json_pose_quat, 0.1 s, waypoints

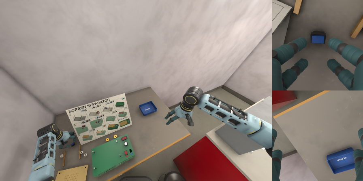R 418 -257 267, 0 0 -100, 0 100 0, 112, tips 19 -66 131, 19 66 131, -19 66 131, -19 -66 131. L 370 495 41, 7 -3 -100, -71 70 -7, 29, tips 19 23 131, 19 -23 131, -19 -23 131, -19 23 131. Base. Head 0 43. Camera 136 0 785, 73 0 -68, 0 -100 0
{"right": {"position": [0.418, -0.257, 0.267], "rotation": [0.000, 0.001, -1.000, 0.001], "gripper": 0.112, "thumb": [0.019, -0.066, 0.131], "index": [0.019, 0.066, 0.131], "middle": [-0.019, 0.066, 0.131], "ring": [-0.019, -0.066, 0.131]}, "left": {"position": [0.370, 0.495, 0.041], "rotation": [0.026, -0.386, 0.922, -0.028], "gripper": 0.029, "thumb": [0.019, 0.023, 0.131], "index": [0.019, -0.023, 0.131], "middle": [-0.019, -0.023, 0.131], "ring": [-0.019, 0.023, 0.131]}, "base": [0.000, 0.000, 0.000], "head": [0.000, 0.751]}

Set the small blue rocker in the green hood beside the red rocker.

{"right": {"position": [0.418, -0.258, 0.267], "rotation": [0.002, 0.001, -1.000, 0.000]}, "left": {"position": [0.370, 0.495, 0.032], "rotation": [0.027, -0.384, 0.923, -0.030]}, "head": [-0.004, 0.748]}
